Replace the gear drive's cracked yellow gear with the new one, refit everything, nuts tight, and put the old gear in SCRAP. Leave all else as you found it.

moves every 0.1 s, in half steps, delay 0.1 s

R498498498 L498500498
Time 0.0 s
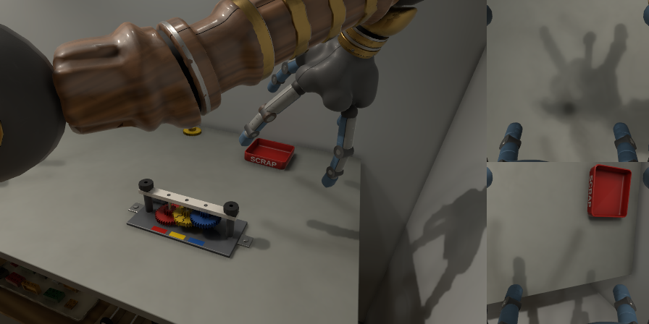C530 R529551374478588543589499546196t500390679i609500679m500609679r391500679e456517296 L349558393572569491517469406195t500610679i610500679m500390679r390500679e292516295

B500503498
B501512491
L496498497 B503523483
B505534475
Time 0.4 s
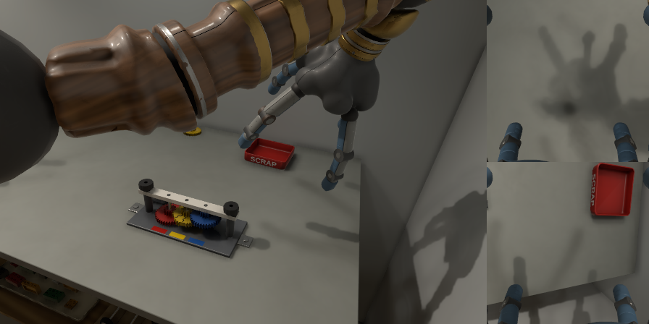C530 R528552371479588543589500545196t500390679i609500679m500609679r391500679e454517295 L349558393572569489515469406195t500610679i610500679m500390679r390500679e290516296

B506544468
B507552462
B508558457
B509562454
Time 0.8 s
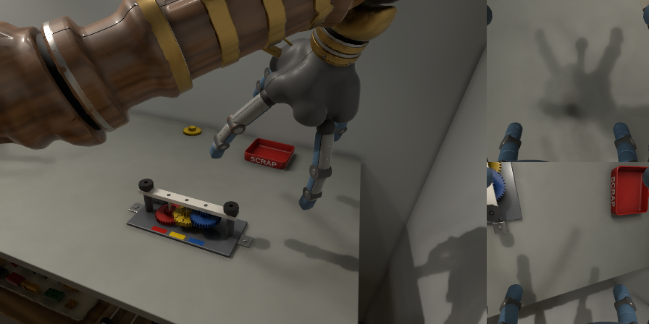C530 R515551355485588545594499534196t500390679i609500679m500609679r391500679e432517288 L339558398570569481504469405195t500610679i610500679m500390679r390500679e269516310

B509563452
B509563453
B509561455
B508556458
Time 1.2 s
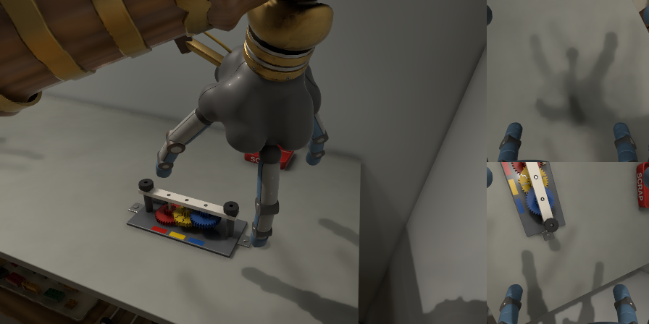C530 R501551339490588547598499521196t500390679i609500679m500609679r391500679e413517283 L332558404567569472492469405195t500610679i610500679m500390679r390500679e254516324

B507549462
B505542469
B504533476
B503522484
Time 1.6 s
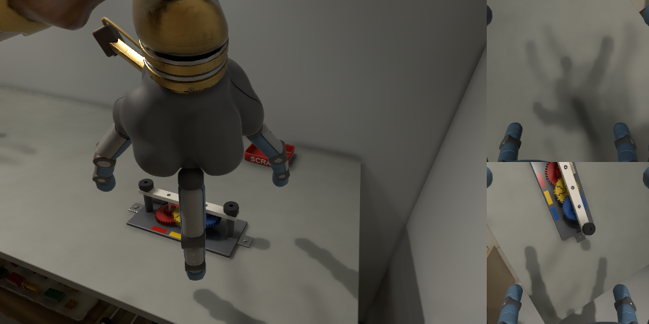C530 R486551327496588548599499510196t500390679i609500679m500609679r391500679e392517281 L326559410564569465481469407195t500610679i610500679m500390679r390500679e239516340

B501510492
hold
hold
hold
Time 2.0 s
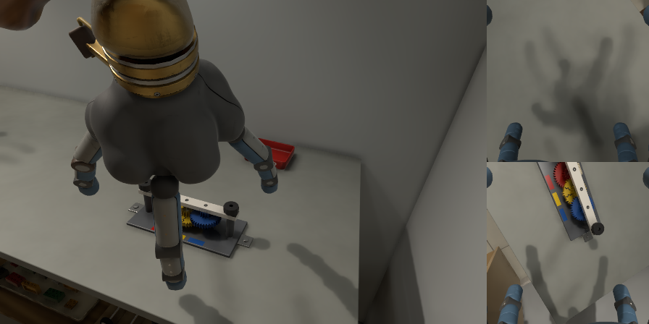C530 R484551325497588548600499508196t500390679i609500679m500609679r391500679e386517281 L326558411563569463479469407195t500610679i610500679m500390679r390500679e235516344

hold
hold
hold
hold
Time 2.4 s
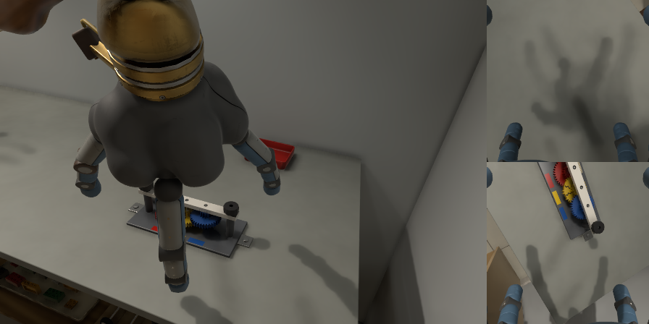C530 R484551325497588548600499508196t500390679i609500679m500609679r391500679e387517281 L326559411563569463479469407195t500610679i610500679m500390679r390500679e235516344

hold
R503502507496522499500t500501500i499500500m500499500r501500500
R507504517490546500500t500507500i494500500m500494500r506500500
R508504522487554502500t500512500i488500500m500488500r512500500
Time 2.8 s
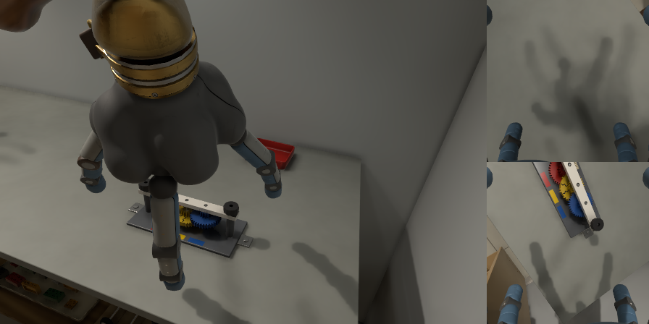C530 R486552326504590544600500491195t500393679i607500679m500607679r393500679e383517282 L326558411563569463479469407195t500610679i610500679m500390679r390500679e235516344

R508504524487554502500t500511500i489500500m500489500r511500500
R510506524489554502500t500508500i489500500m500489500r511500500
R512508524489552502500t500505500i489500500m500489500r511500500
R512508524489552504500t500505500i489500500m500489500r511500500
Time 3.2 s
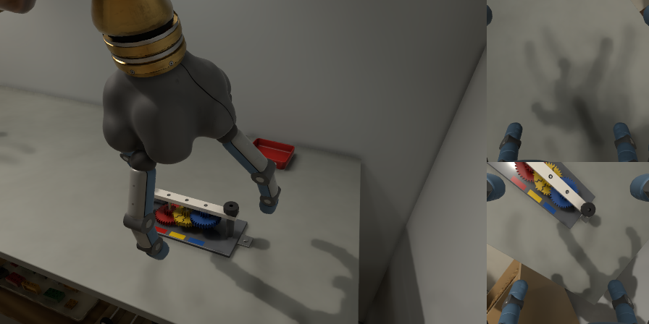C530 R488553331516593533590500456171t500404679i594500679m500594679r406500679e380518284 L326559411563569463479469407195t500610679i610500679m500390679r390500679e235516344

R512506524491554507500t500506500i489500500m500489500r511500500
R512506524493552507500t500507500i489500500m500489500r511500500
R514506525493552507500t500508500i489500500m500489500r511500500
R514506525492552509500t500508500i489500500m500489500r511500500
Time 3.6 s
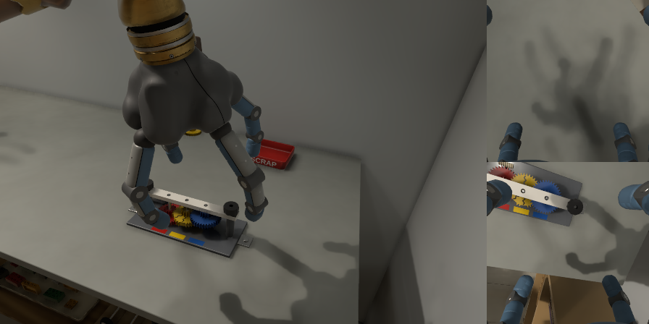C530 R493556337522596517561500421146t500413679i579500679m500579679r421500679e385517286 L326558411563569463479469407195t500610679i610500679m500390679r390500679e235516344

R512508524494552511500t500509500i489500500m500489500r511500500
R514506523496554510500t500509500i489500500m500489500r511500500
R514506523496554510500t500509500i488500500m500488500r512500500
R512508522496552511500t500509500i488500500m500488500r512500500e553484513
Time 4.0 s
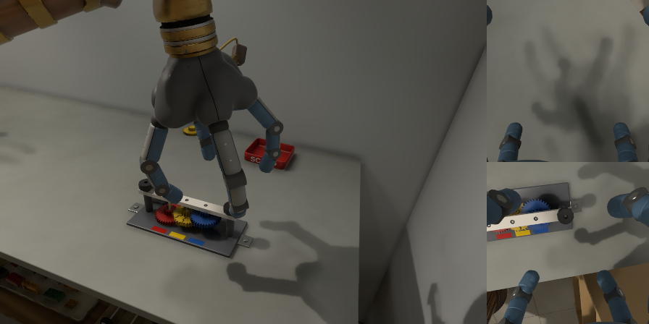C530 R495558341519598506529500404125t500423679i568500679m500568679r432500679e392515289 L326558411563569463479469407195t500610679i610500679m500390679r390500679e235516344

R513512520498552512500t500510500i488500500m500488500r512500500
R512514514500552510500t500511500i487500500m500487500r513500500
R508516514502552511500t500512500i487500500m500487500r513500500
R505516509504554511500t500512500i487500500m500487500r513500500
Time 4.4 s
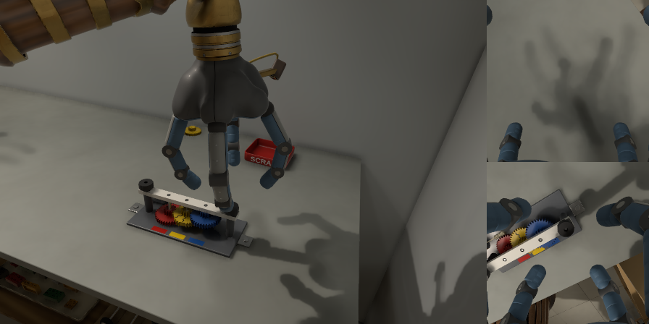C530 R498561345511599498488499401098t500436679i553500679m500553679r447500679e402512293 L326558411563569463479469407195t500610679i610500679m500390679r390500679e235516344

R501514504504552511500t500513500i487500500m500487500r513500500
R500514500504552511500t500513499i487500499m500487499r513500499
R500512500507550509500t500513499i487500499m500487499r513500499
R500506500505530505500t500513500i488500500m500488500r512500500
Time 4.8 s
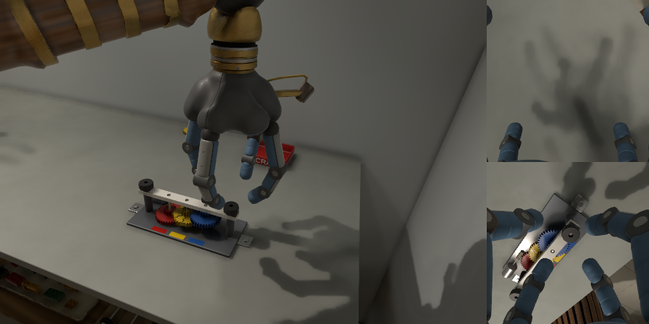C530 R499566346500600500446500416063t500454679i536500679m500536679r464500679e408509297 L326558411563569463479469407195t500610679i610500679m500390679r390500679e235516344

R498500500t500512500i495500500m500495500r505500500
Rt500511500i495500500m500495500r505500500
Rt500503500i497500499m500497499
Rt500507496i484500493m500484493r516500493
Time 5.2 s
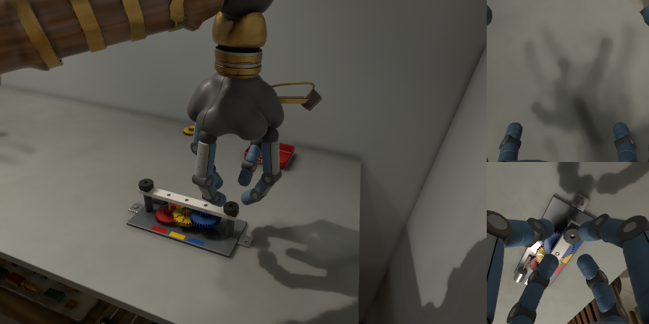C530 R499566347500600500442500418042t500467679i529500679m500529679r471500679e408509297 L326558411563569463479469407195t500610679i610500679m500390679r390500679e235516344

Rt500502500i499500500m500499500r501500500
R496496497t500503501
hold
Rt500501500i499500500m500499500r501500500
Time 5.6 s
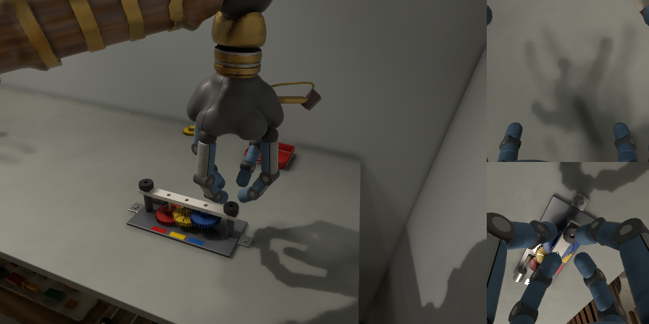C530 R499566346500600500443500418037t500470679i526500678m500526678r474500678e408509297 L326558411563569463479469407195t500610679i610500679m500390679r390500679e235516344

Rt500513493i480500490m500480490r520500490
Rt500502500i501500500m500501500r499500500
hold
hold
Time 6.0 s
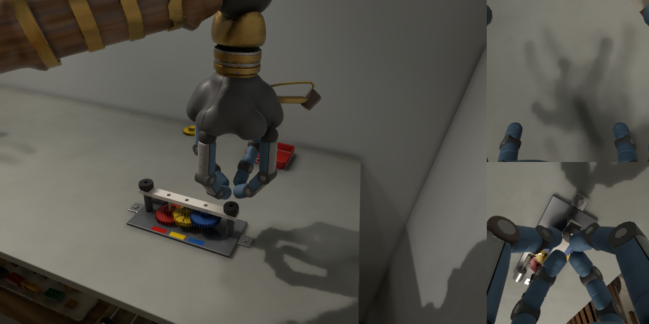C530 R499566346500600500443500418028t500474678i522500676m500522676r478500677e408509297 L326558411563569463479469407195t500610679i610500679m500390679r390500679e235516344

hold
Ri502500501m500502501
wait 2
R497506495500502500500
R497516493
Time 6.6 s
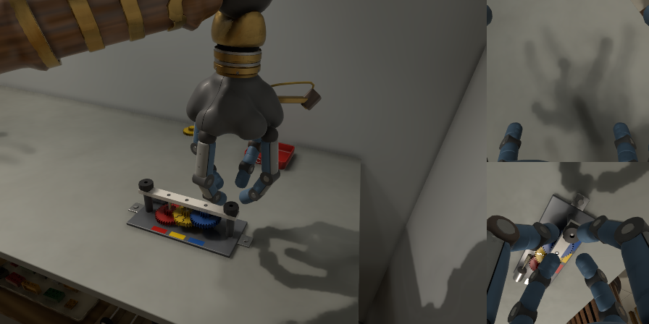C530 R499566346500600500443500418036t500472679i528500679m500528679r473500678e408509297 L326558411563569463479469407195t500610679i610500679m500390679r390500679e235516344

R499522494500502500500
R499522494t500503500i498500500m500498500r502500500
R499520496t500505500i495500500m500495500r504500500
R498518498t500505500
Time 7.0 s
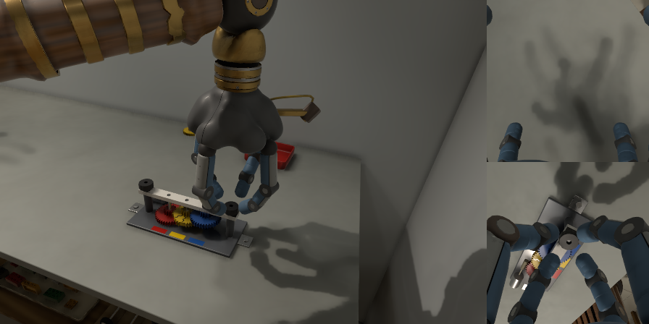C530 R499570345499600500441500419035t500473679i527500679m500528679r473500679e407509296 L326558411563569463479469407195t500610679i610500679m500390679r390500679e235516344

R498510498t500505500i495500500m500495500r504500500
Rt500505500i495500500m500495500r504500500
R498498500t500505500i495500500m500495500r504500500
Rt500500499i495500500m500495500r505500500
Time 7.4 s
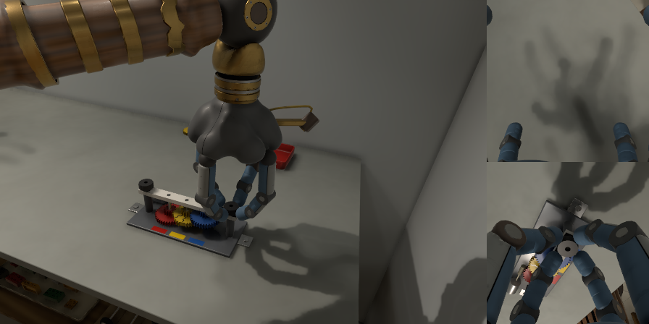C530 R499573345500600500442500419024t500479679i522500679m500522679r477500679e407509296 L326558411563569463479469407195t500610679i610500679m500390679r390500679e235516344

R496498497500494500500t500499499i500500499m500499499r505500500
R496498497500458500500t500506498i493500497m500494497r505500498e508498489
R498498500500420498500t500515494i483500490m500484491r514501491
R498498500500404498500t500521489i472499483m500474484r523502484
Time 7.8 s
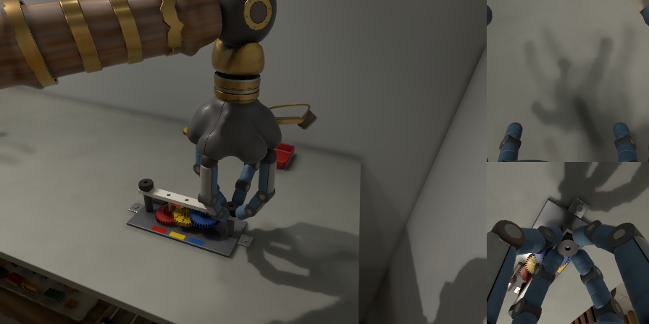C530 R499573345500600500453500412022t500478679i522501680m500520679r480499679e407509295 L326558411563569463479469407195t500610679i610500679m500390679r390500679e235516344

R498498500500402500500t500522487i470498481m501471481r527501482
R498496498500402500500
R496496497500402500500t500520488e513496486
R498496498500402500500
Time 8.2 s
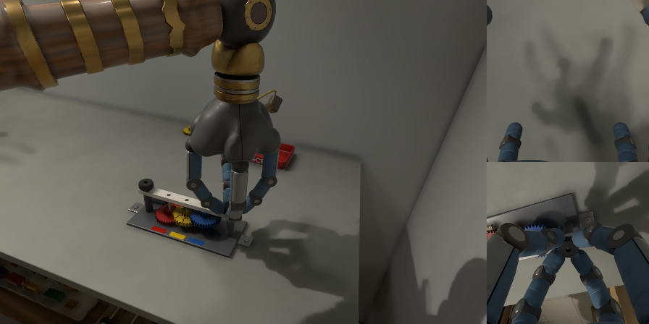C530 R499573345500600500526500403018t500481679i519501679m499519679r481500678e408509293 L326558411563569463479469407195t500610679i610500679m500390679r390500679e235516344

R498496498502400500500
R494496497500400500500i474498483m504471482
R489498492498400502500i476499484m505471482e513494484
R486498487498398502500
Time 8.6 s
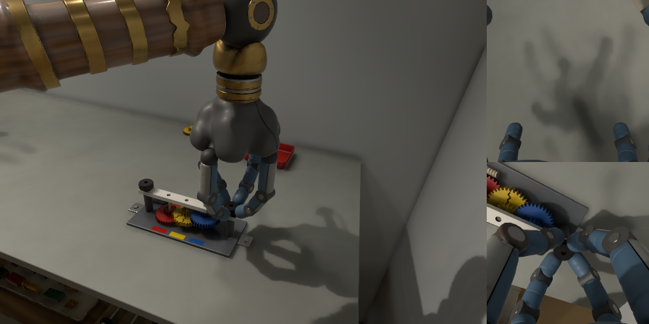C530 R500573347501600501585500447018t500480679i510498675m496518678r473502680e410509290 L326559412563569463480469407195t500610679i610500679m500390679r390500679e235516344

R487498481495398503500t500521487i488504492m498479485r537490479
R493500484498400502500m494482488
R497500483498400502500m493483488r531487481
R499500484496402499500e520492479
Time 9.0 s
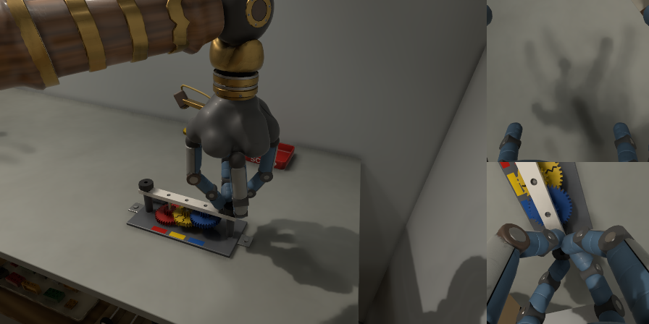C530 R499573347501600502598499521007t500483679i507495672m507509673r478514679e412508287 L325558412563569463480469407195t500610679i610500679m500390679r390500679e236516343

R502500486496402499500r530486482
R504500487498402500500
R508500487498402498500
R510500490498400498500
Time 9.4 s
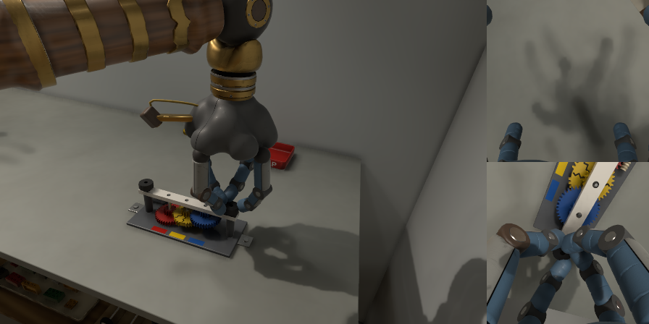C530 R497573346499600501556500583006t500483678i507494672m508508673r479514678e415506283 L326558411563569463479469407195t500610679i610500679m500390679r390500679e235516344

R512500492498398498500e526484476
R513500494501398496500e529484473
R513500496501398496500e527484474
R513500498501398496500e528482477
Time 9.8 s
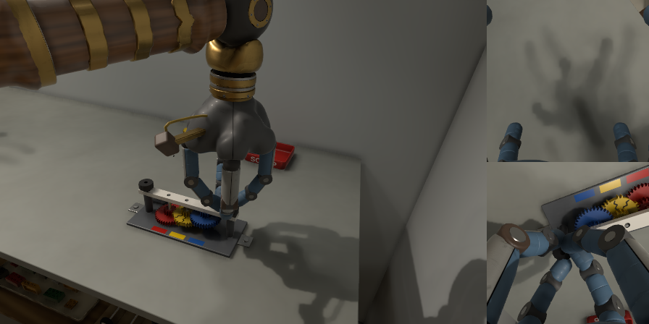C530 R497573345499600500482500598006t500482679i508494672m508508673r479514678e419504277 L326558411563569463479469407195t500610679i610500679m500390679r390500679e235516344

R512500502503396496500
R510500504502396498500
R509500508502396498500t500515491i488504493m496488492r522494487
R507500509504394499500t500505498i496502498m498496498r507496497
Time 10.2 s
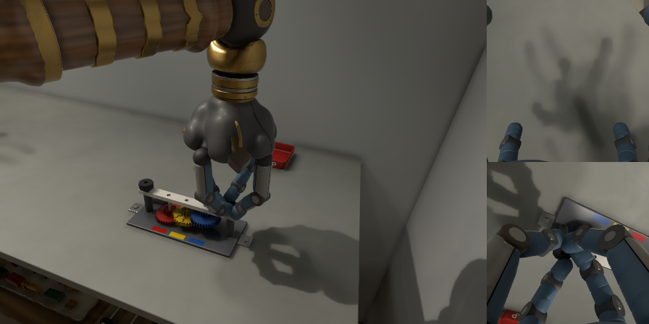C530 R498573343499600498412500547006t500483678i508494672m508508673r481515677e426499270 L326558411563569463479469407195t500610679i610500679m500390679r390500679e235516344

R502500511504400499500t500499500i500501500m499500500r497498501e531474473
R496502510504438499500t500498500i501501500m498501500r489497506
R494502509504478499500t500498499i501501499m498502500r488497505
R494504509t500498499i501500499m498503500r490498504
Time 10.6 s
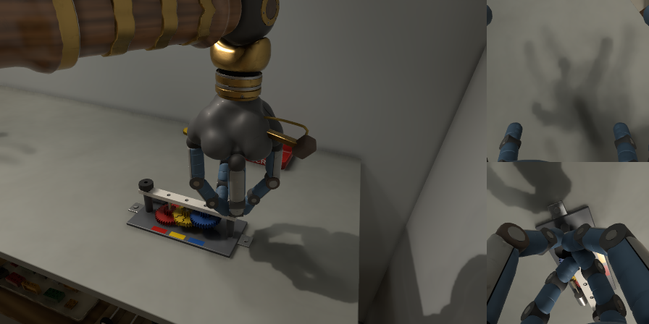C530 R499572344500600499400500492009t500480679i510493673m511509673r486517674e431495266 L326558411563569463479469407195t500610679i610500679m500390679r390500679e235516344

Rt500495500i506501501m496509502r491496502
Rt500492500i513504504m492516505r493492502
R495502505502522500500t500494500i517505506m490519506r496489501
R495502503500566500500t500497500i518506507m490519506r499490501
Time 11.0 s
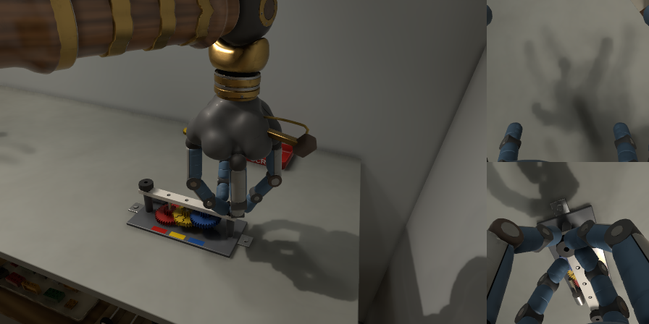C530 R499573345500600500401500490021t500475679i516494673m510516674r474512678e431495266 L326558411563569463479469407195t500610679i610500679m500390679r390500679e235516344

R496500501500598500500i511505504m493508503r500493500
R498498500500606500500i501502501m498500501
R498496500500604500500i496501500m500496500r500498500
R498498498500602500500
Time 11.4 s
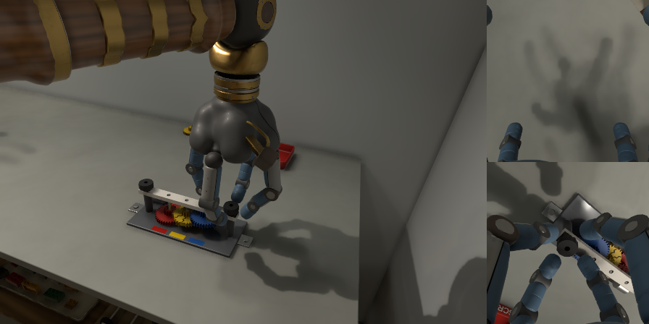C530 R499573345500600500414500551040t500472679i532500679m499531679r472501679e425500272 L326558411563569463480469407195t500610679i610500679m500390679r390500679e235516344

R498500500498602500500e481512525
R498500500498604500500
R498498500498604500500
R496498499500602500500
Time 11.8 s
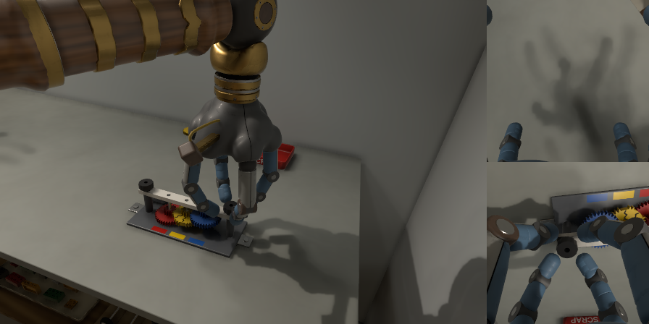C530 R499573345499600500487500599037t500472679i528499679m500528679r472500679e418505279 L326558411563569463479469407195t500610679i610500679m500390679r390500679e235516344

R498498500500602498500e486508520
R497498504500600498500i500505500
R499498504500600500500i500507500
R499500504500600500500i500506500
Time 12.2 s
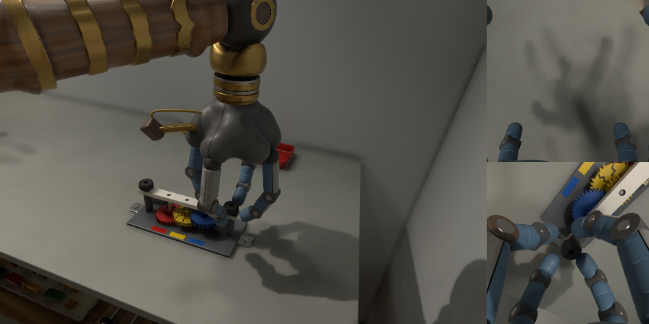C530 R499573344500600500552500585036t500472679i527496679m500528679r472500679e415506282 L326558411563569463479469407195t500610679i610500679m500390679r390500679e235516344

R498498500500598500500i500503500
R496498497500598500500i501503500e492504513
R498498498500598500500i501500500 L496498497
R498498498498598500500i501499500
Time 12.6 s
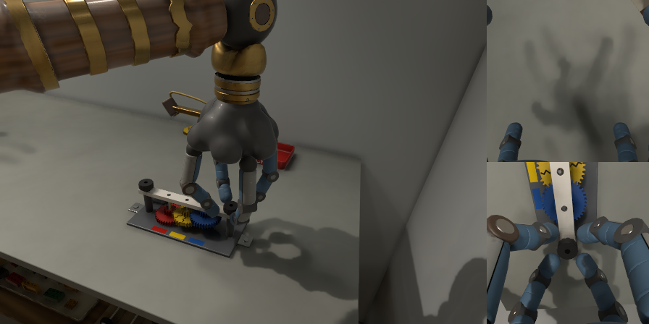C530 R499574345499600500597500525036t500472679i527501679m500528679r472500679e413508286 L326559411563569463479469407195t500610679i610500679m500390679r390500679e235516344

R498498502500598500500
R498500510500598498500t500502499
R503500517501600496500i495501499e496500513
R510498524503602494500t500502500i489502497
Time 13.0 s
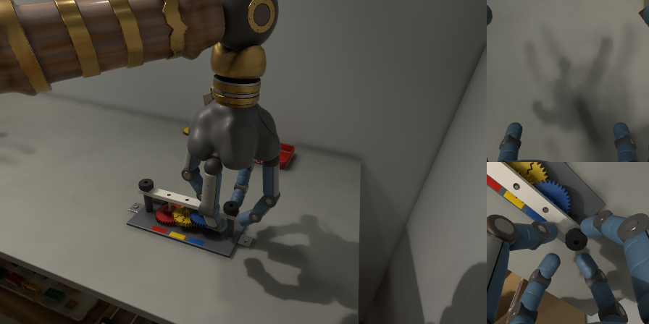C530 R498574341498600499588501453037t500471679i537498681m500528679r472500679e410509289 L326558411563569463479469407195t500610679i610500679m500390679r390500679e235516344

R516500525503606494500i483503495
R501504504500604498500i494501499m500498500r502500500
R497496495500602498500t500505500i494500500m500495500r505500500
R495494493500600498500m500494500r501498500
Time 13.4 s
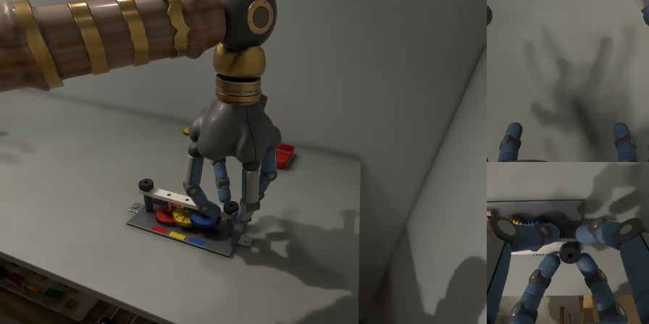C530 R499575347499600499531500405035t500473679i525500678m500528679r472502679e409509294 L326559412563569463480469407195t500610679i610500679m500390679r390500679e235516344

R496496497500572498500t500505500i495500500m500494500r501496499e497500504
R498496502500532498500t500505500i494500500m500494500
Rt500500499i499500500m500494500
Rt500500499m500494500
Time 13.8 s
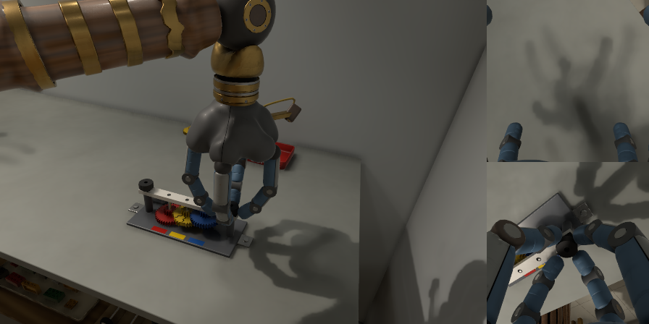C530 R499574345500600500479500402024t500477680i522500680m500521679r472507679e408509294 L326558411563569463479469407195t500610679i610500679m500390679r390500679e235516344

Rt500503499i496500498m500498499r502493499
R498498502502490500500t500511495i484500492m500487492r513493494
R500498502502454500500t500518491i474500485m500478485r524493488
R498496502502418498500t500522487i468500480m500471480r530493483
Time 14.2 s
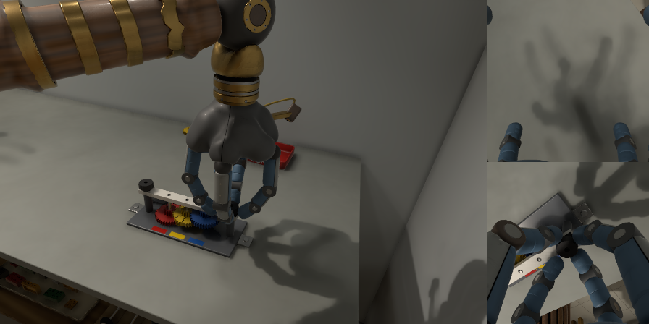C530 R499574345500600500482500402021t500478679i521500680m500518679r473507679e408509294 L326558411563569463479469407195t500610679i610500679m500390679r390500679e235516344

R496496501502402498500i471498482m503472481r520494489
R494494501500398500500r516496491
R494494501500398500500t500521488m505472481e515494486
R494494501500398500500i472496482m506472481
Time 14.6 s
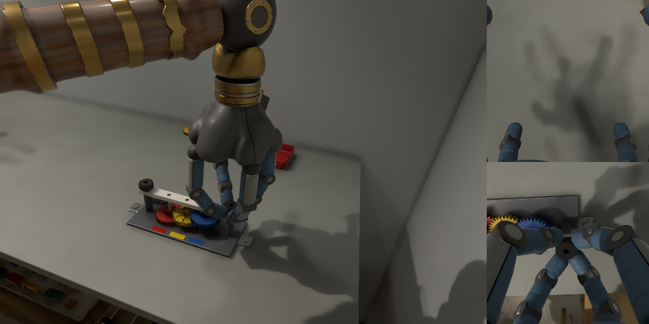C530 R500574345500600500555500417018t500479679i518502678m497517678r481505675e409509291 L326558411563569463479469407195t500610679i610500679m500390679r390500679e235516344

R490496498500398502500i475496484m508472481r517496490
R485496493498396502500i477500484m504473482r524493486
R484496487498396502500e511496482
R485496481498396502500i485504489m494486491r528486485e516496478
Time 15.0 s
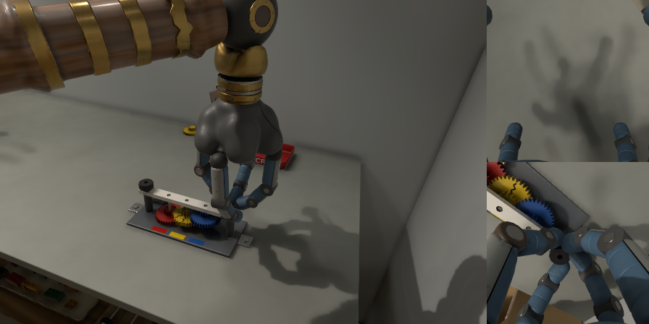C530 R500574348501600501595499468003t500482678i506496673m506505671r474514677e411508290 L326559412563569463480469407195t500610679i610500679m500390679r390500679e235516343

R489498480498394502500e516494480
R497498481498396502500e519492483
R501498482498398502500e521490483
R505498485498398500500e522490481
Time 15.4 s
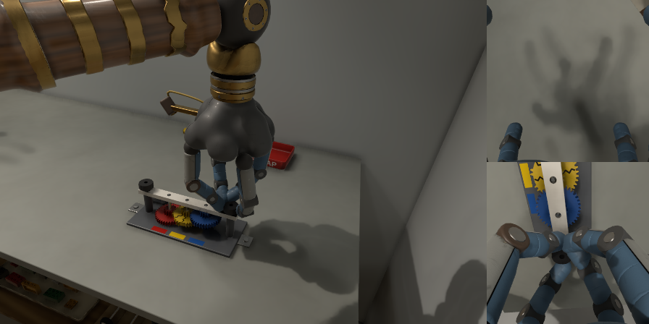C530 R498574347500600501590499543000t500485676i508494673m509503671r478516676e413507286 L325558412563569463480469407195t500610679i610500679m500390679r390500679e235516343

R509496485498398498500e522490479
R511496486498398498500e522490479
R512496488500398498500e524488478
R514496492500396498500e526484476
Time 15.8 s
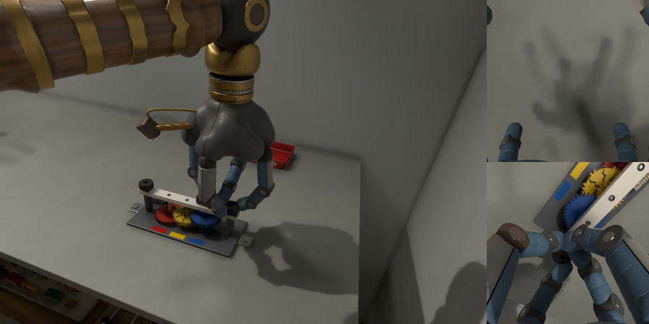C530 R497574346499600500535500594000t500485676i508492673m509503670r479516676e415506281 L325558411563569463479469407195t500610679i610500679m500390679r390500679e235516344

R515496495500394498500e528482477
R515496496502394498500e529482475
R514496500503394496500e531480475
R511496504503394496500e531478475
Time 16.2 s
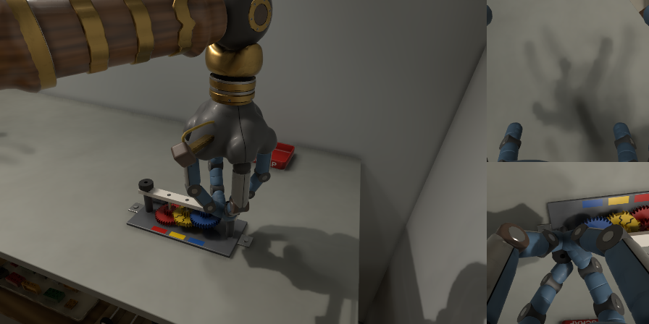C530 R497574344499600499459500591000t500484677i508492673m510503670r480516675e420504276 L326558411563569463479469407195t500610679i610500679m500390679r390500679e235516344

R511496506502394498500e533476475
R509496508504392499500e535476476
R504496511504392499500e535474474
R500496512504392499500t500510494i488504492m496493495r515492492
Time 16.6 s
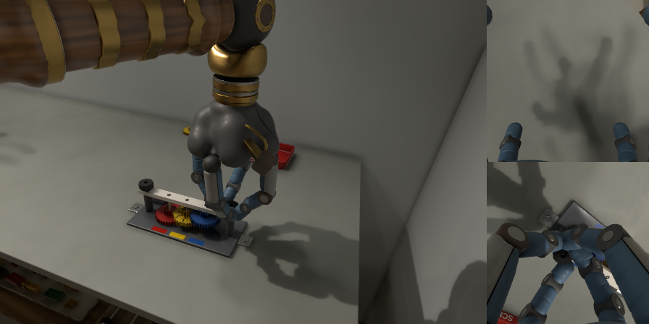C530 R499574343500600499406500534000t500484676i509491674m511503670r481517675e426499270 L326558411563569463479469407195t500610679i610500679m500390679r390500679e235516344

R498496512504390501500t500502499i497502499m498498499r503497499
R494496511504402501500t500499500i501502500m499500500r499499500
R490496510502444500500t500498500i501503500m498501500r497498501
Rt500499499i500503499m496501500r496498501
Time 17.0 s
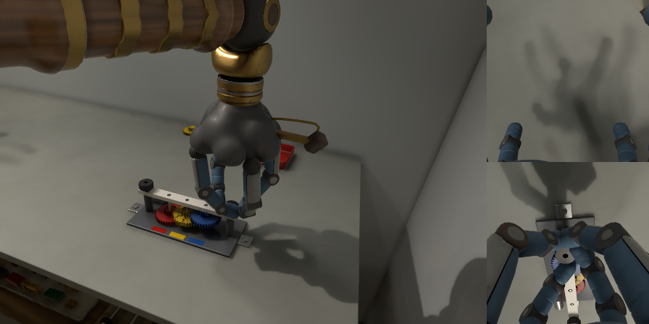C530 R500574344501600500409500458002t500482677i511488675m514504670r482519674e433493265 L326558411563569463479469407195t500610679i610500679m500390679r390500679e235516344

R489498504502496502500t500499499i500503498m496501499r496499500
Rt500495500i507504500m495512502r492496501
Rt500494501i509507502m487520507r493490503
R492500501502500500500t500494501i511508503m486525509r495489503
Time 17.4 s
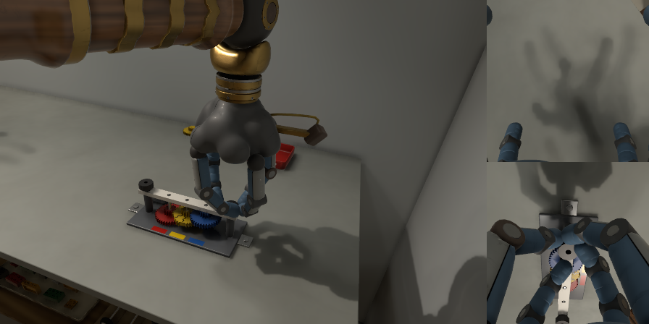C530 R500574345500600500412500452008t500479677i516489675m517507669r477516675e434492265 L326558411563569463480469407195t500610679i610500679m500390679r390500679e235516344

R494500499500532500500t500496501i509508503m485524509r499489502
R496500497500576500500i505505502m486515505r500493501
R496498497500600500500m495501502
R496498499500604500500m499495500r500498501
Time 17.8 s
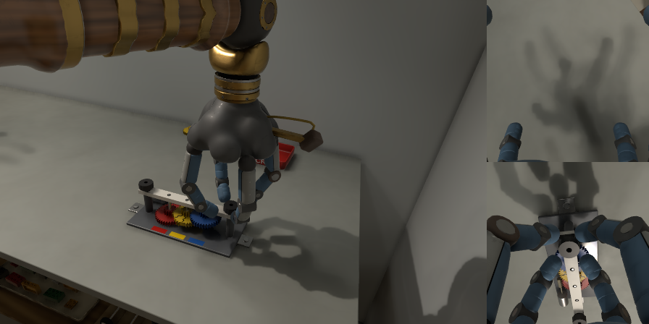C530 R499574345500600500402500478041t500473678i527499678m500534679r472502678e431495266 L326558411563569463480469407195t500610679i610500679m500390679r390500679e235516344

R496498501500602500500m499491499
R498498502500604500500m495490498
R499498504500604498500m491490498e479516527
R501498506498604498500m486493499
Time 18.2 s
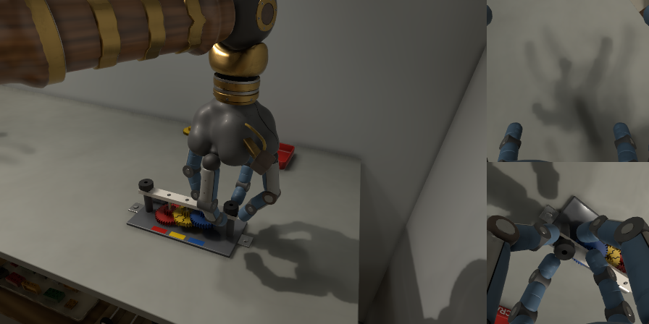C530 R499573344499600500416499554038t500473678i528500679m514530679r472501679e424501272 L326558411563569463479469407195t500610679i610500679m500390679r390500679e235516344

R498500500498604500500m495500500
R496498497500604500500m498502500
R498496498500604498500
R498496500498602500500t500499501m501502500e488508520
